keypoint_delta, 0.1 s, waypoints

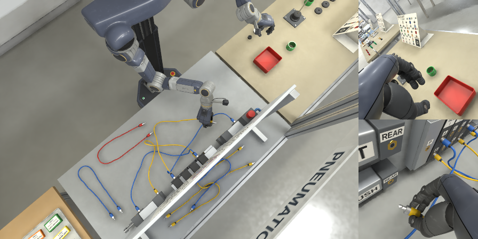R 180 1218 287, 34 94 -2, -38 11 -92, 10, tips 15 34 124, 24 58 126, 6 60 125, -10 43 56, -22 41 51. L 470 1061 751, 22 97 -3, -94 21 -27, 27, tips 15 -26 125, 23 -68 126, 6 -68 125, -10 -40 66, -21 -39 59. Base. Camera 2173, 0 97 24, 100 0 0

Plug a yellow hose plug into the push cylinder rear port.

R493505497505497478507496499t503517494i499489496m500491496r500499501l500500500 L500500500t500500500i500499500m500500500r500500500l500500500 B501500500
